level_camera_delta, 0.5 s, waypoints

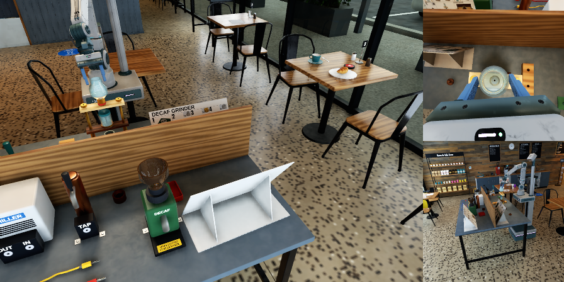R -547 526 1228, 24 88 -41, -87 0 -50, 68. Base. Camera 949, 0 58 81, 100 1 0

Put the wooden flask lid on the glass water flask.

R514450509499493499500 B500500500
